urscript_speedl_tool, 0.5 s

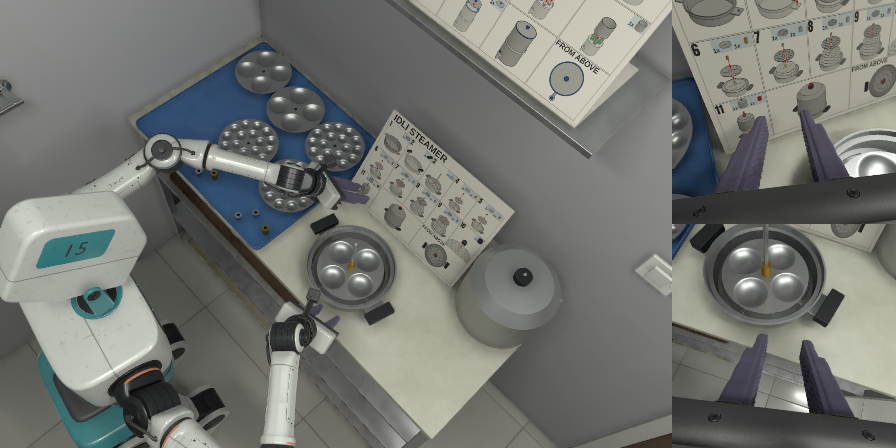R 62 1373 476, 33 82 47, 81 0 -58, 38. L 152 1414 840, 72 65 24, 45 -16 -88, 38. Base. Camera 2394, 5 88 46, 100 -6 0

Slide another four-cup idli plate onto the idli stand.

speedl(in_tool([0.000, 0.000, 0.000, 0.00, 0.00, 0.00]), a=5) # right
rq_move(179) # right
speedl(in_tool([0.027, -0.056, 0.052, 0.23, 0.28, -0.53]), a=5) # left
rq_move(180) # left
set_base([0.000, 0.000, 0.000])
